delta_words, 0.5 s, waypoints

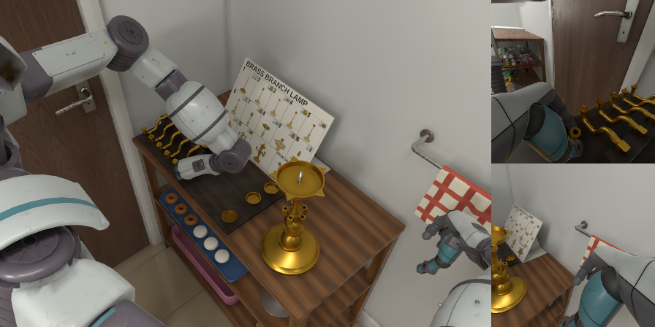R 390 792 474, -32 94 14, 39 -1 92, 43, tips 21 15 153, 22 101 155, 9 55 93. L -192 1085 961, -23 82 53, 92 1 39, 8, tips 21 -37 153, 23 -77 155, 9 -54 91. Base. Camera 1117, 0 74 67, 100 0 0

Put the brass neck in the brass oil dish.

R right 0 tipaway 0 close 1t501500500i500501500m500500500 L right 1 up 20 near 1 tipaway 0 close 8t501486496i502513496m500500492 B500500500
